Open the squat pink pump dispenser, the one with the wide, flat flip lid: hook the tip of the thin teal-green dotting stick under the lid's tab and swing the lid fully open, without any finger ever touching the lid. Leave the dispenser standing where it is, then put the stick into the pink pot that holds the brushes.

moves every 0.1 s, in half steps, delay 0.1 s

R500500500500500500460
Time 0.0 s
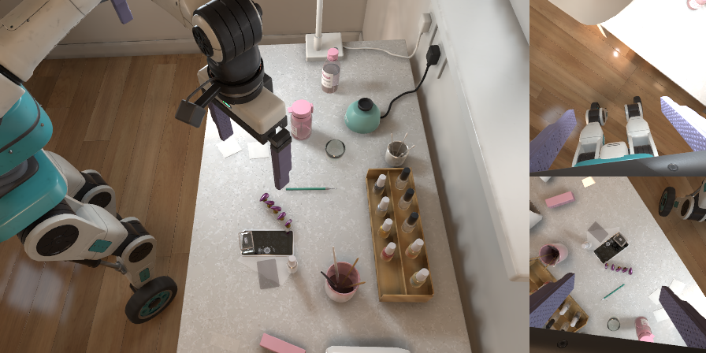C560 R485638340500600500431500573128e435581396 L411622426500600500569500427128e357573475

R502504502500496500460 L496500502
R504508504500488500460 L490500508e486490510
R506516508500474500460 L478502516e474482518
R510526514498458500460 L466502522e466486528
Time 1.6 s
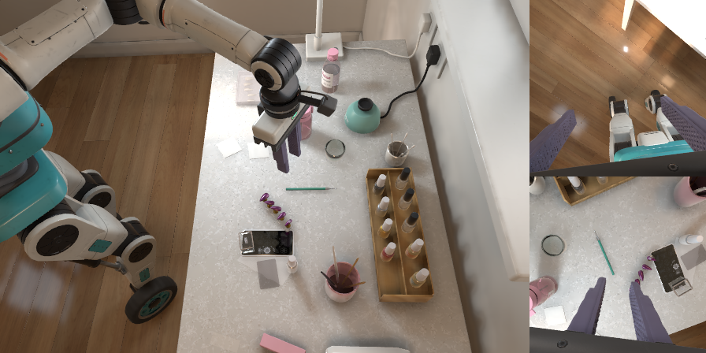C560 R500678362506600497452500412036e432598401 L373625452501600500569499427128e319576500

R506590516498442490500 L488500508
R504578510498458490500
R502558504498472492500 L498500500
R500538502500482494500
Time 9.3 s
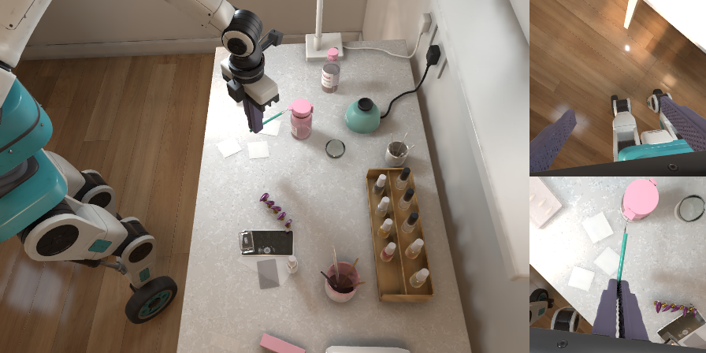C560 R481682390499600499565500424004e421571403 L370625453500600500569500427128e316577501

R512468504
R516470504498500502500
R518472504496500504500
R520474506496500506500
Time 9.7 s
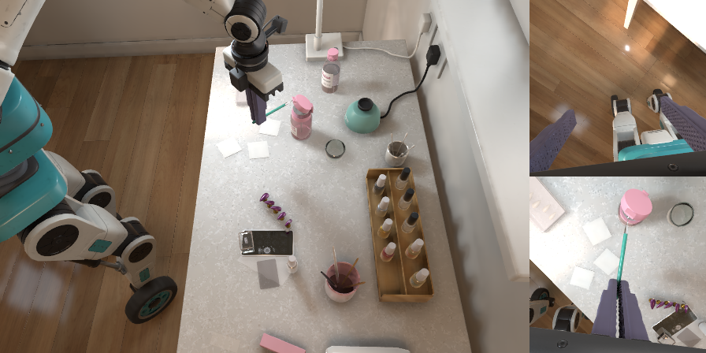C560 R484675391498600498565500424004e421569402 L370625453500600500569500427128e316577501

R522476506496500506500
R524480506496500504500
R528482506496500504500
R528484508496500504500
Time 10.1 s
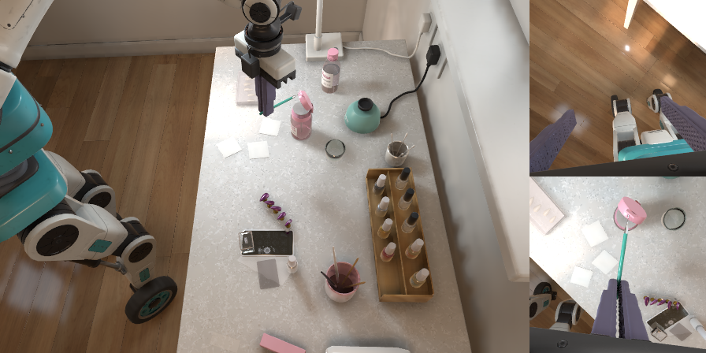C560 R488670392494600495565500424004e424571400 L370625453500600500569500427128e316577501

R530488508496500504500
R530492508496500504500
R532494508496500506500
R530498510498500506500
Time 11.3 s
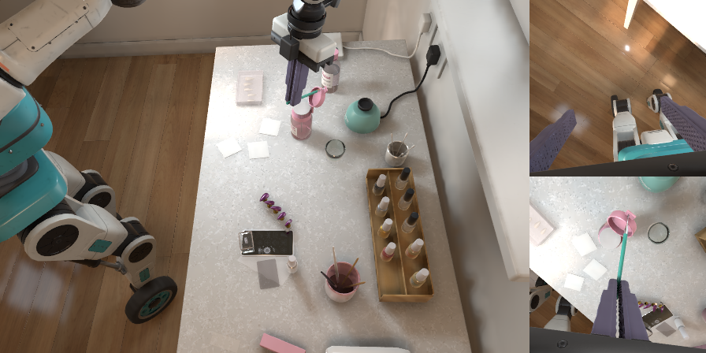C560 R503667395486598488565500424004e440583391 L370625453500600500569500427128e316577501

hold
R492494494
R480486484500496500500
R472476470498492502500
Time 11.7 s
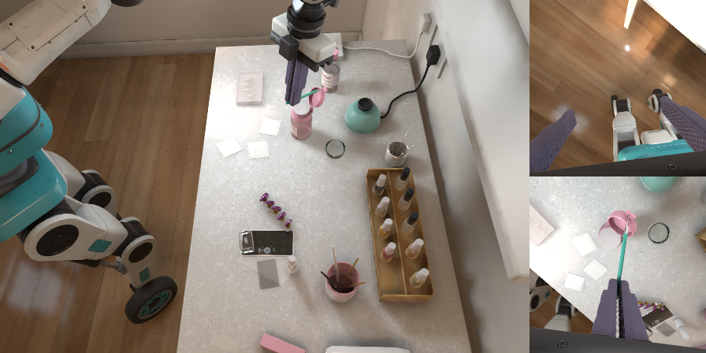C560 R502667395486598488565500424004e439582392 L370625453500600500569500427128e316577501

R467470452496486502500
R481476426492472506500
R499484404486460510500
R513490384480452512500e522496480
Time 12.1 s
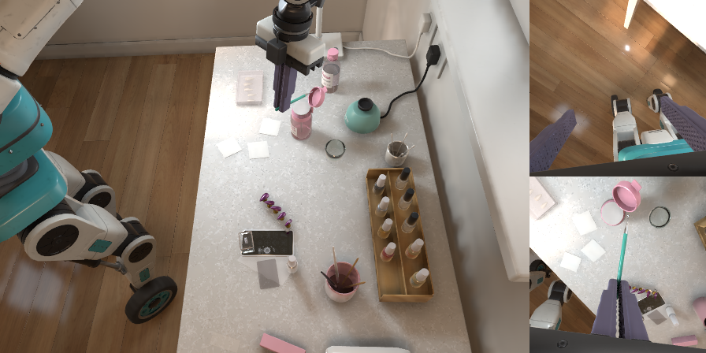C560 R496662384486598484574499433004e434575395 L370625453500600500569500427128e316577501

R523492372476446512500
R529496370472444512500
R533500374470446510500
R539500380468450506500
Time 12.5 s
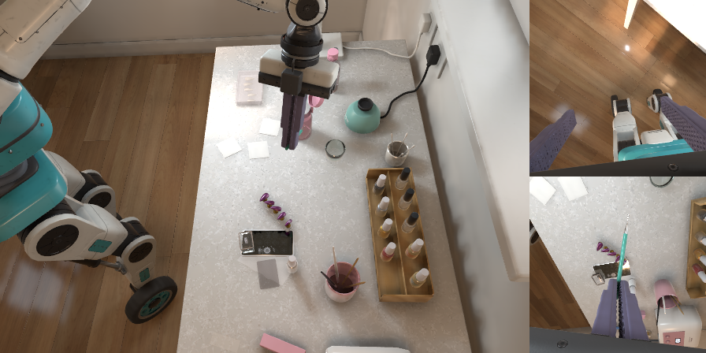C560 R501660357488592462594499467004e438575391 L370625453500600500569500427128e316577501

R543502386466452502500
R547502396466456496500
R547502410470460492500
R543502426474468492500
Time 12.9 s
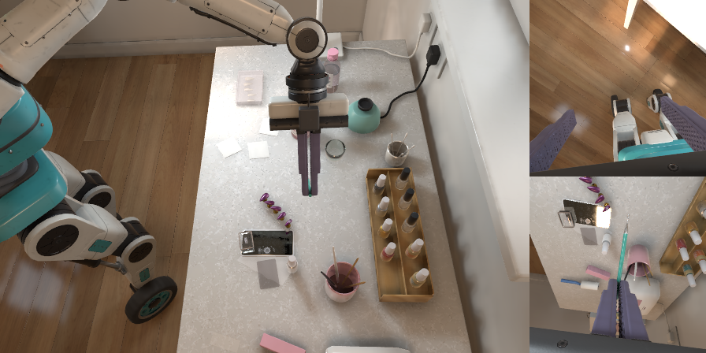C560 R510660332503579439600499503004e440581391 L370625453500600500569500427128e316577501

R535502442478476492500
R524502462486484494500
R514502480492490496500
R506500490496494498500
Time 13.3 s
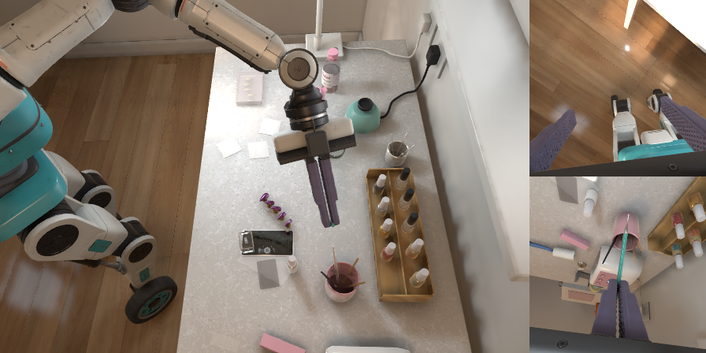C560 R517661318519568430597496523004e440586392 L370625453500600500569500427128e316577501

R502500498498498498500
hold
hold
R504502486
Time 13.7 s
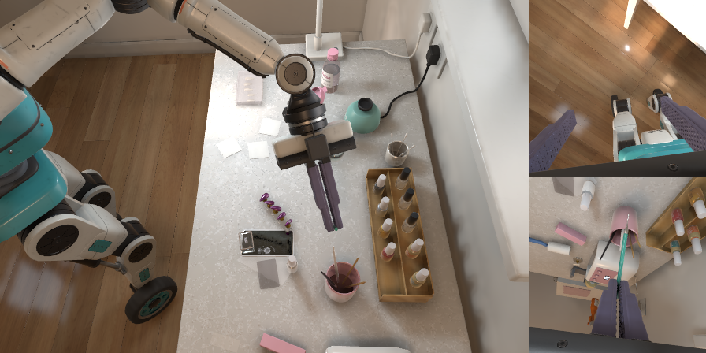C560 R518661317522566428597496525004e440587393 L370625453500600500569500427128e316577501

R510506470
R517510446
R525512426
R529512414
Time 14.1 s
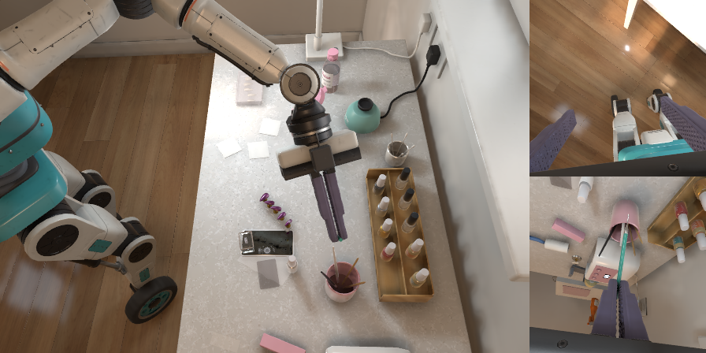C560 R520662310521566428597496525004e443588389 L370625453500600500569500427128e316577501

R529514412
R525526424
R519538444
R510550478
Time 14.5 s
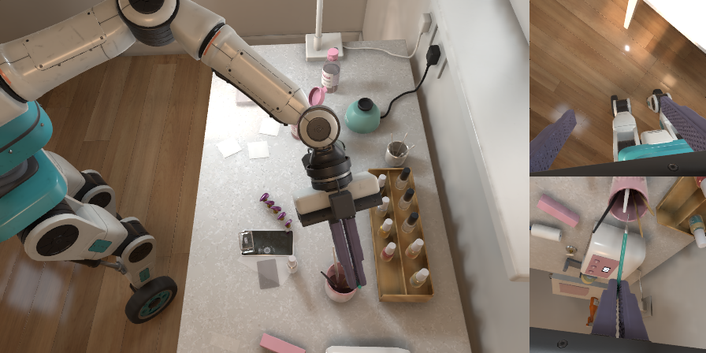C560 R526666292521567429597496525004e453591375 L370625453500600500569500427128e316577501

R502558506502500500500
R498558518
R496558520
R496554520
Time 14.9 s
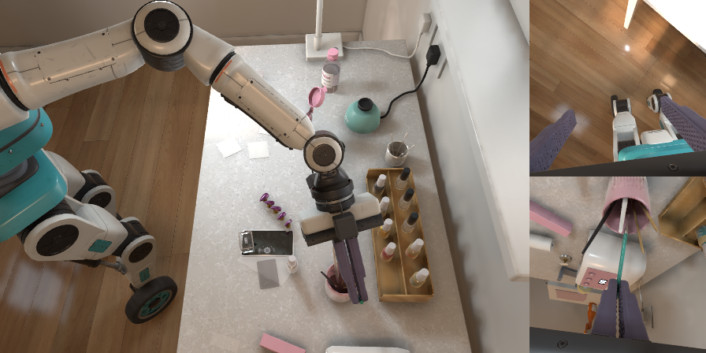C560 R527678290521567429597496525004e454600372 L370625453500600500569500427128e316577501

R498548518
R498536514
R498524508
R500516506
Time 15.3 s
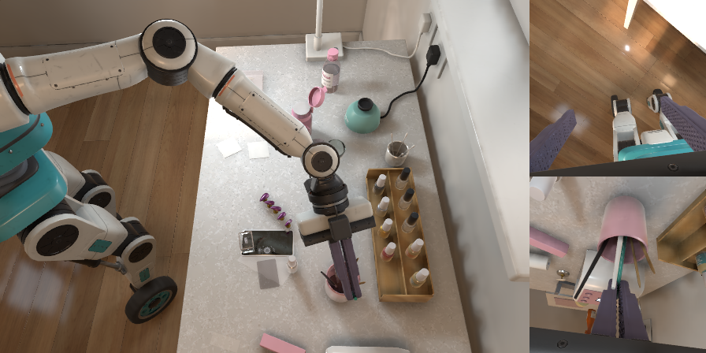C560 R527688294521567429597496525004e453608372 L370625453500600500569500427128e316577501

R500512506
hold
hold
R500500500
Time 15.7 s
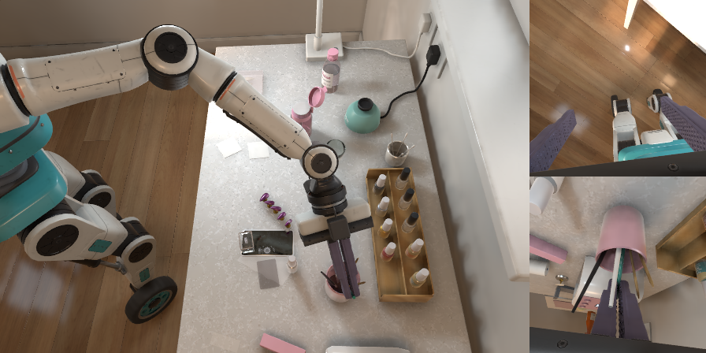C560 R527691295521567429597496525004e453610372 L370625453500600500569500427128e316577501

hold
R500500500500500500510
R500500500500500500508
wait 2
R500498500
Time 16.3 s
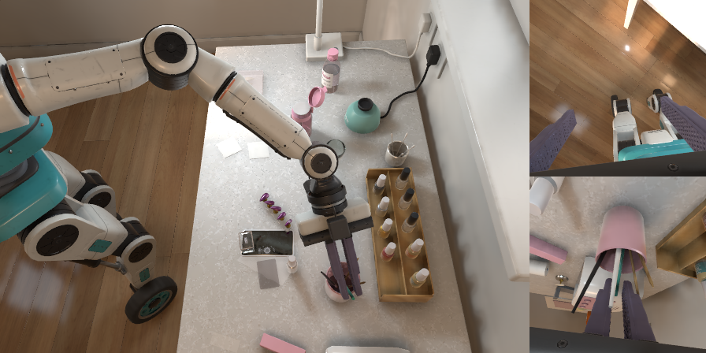C560 R527691295521567429597496525012e453610372 L370625453500600500569500427128e316577501

R498488506
R496476516
R492464524
R492454528
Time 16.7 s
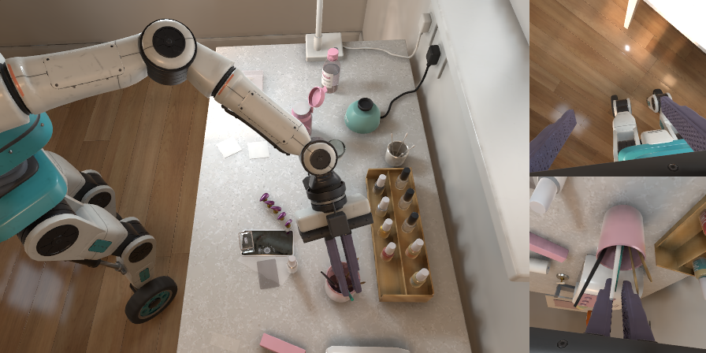C560 R526688297521567429597496525012e452608374 L370625453500600500569500427128e316577501

R492438526
R492422522498500500540
R492414522500500500540
R492416520500500502540
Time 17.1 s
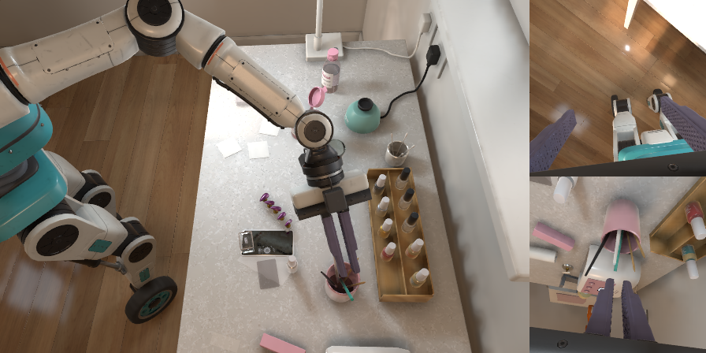C560 R525675302522567429597495525012e449597381 L370625453500600500569500427128e316577501

R494436514500502502540
R498462508500502500540
R500484504498500500526
R500496502498500500500
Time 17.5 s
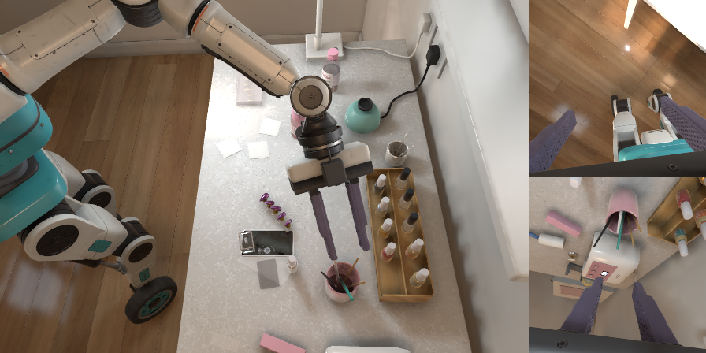C560 R523661306521568429597495525052e446587384 L370625453500600500569500427128e316577501

R500500500
hold
hold
hold
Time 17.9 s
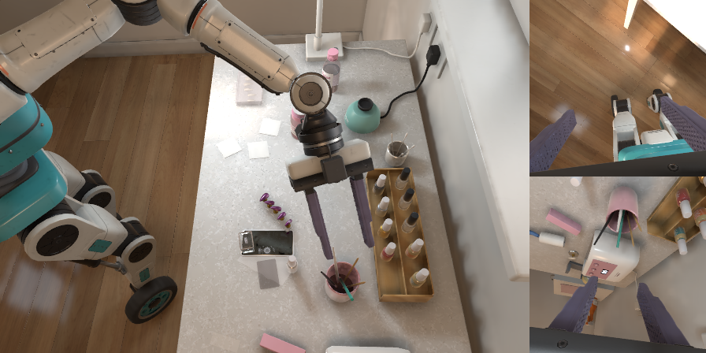C560 R523660306521567429597496525060e446587385 L370625453500600500569500427128e316577501

hold
hold
hold
hold
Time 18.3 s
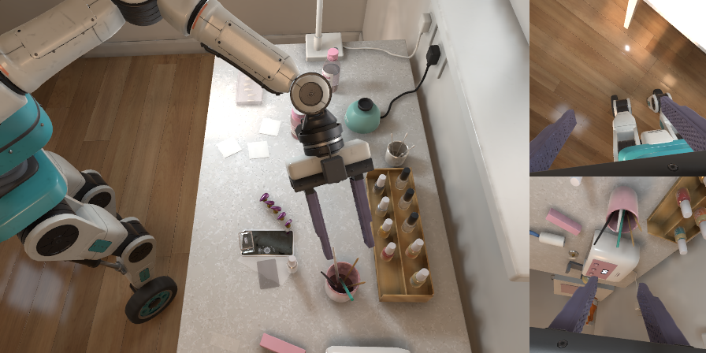C560 R523660306521567429597496525060e446587385 L370625453500600500569500427128e316577501

hold
hold
hold
hold
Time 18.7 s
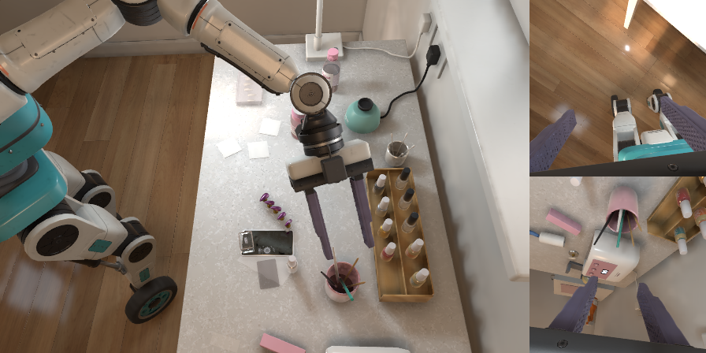C560 R523660306521567429597496525060e446587385 L370625453500600500569500427128e316577501

done
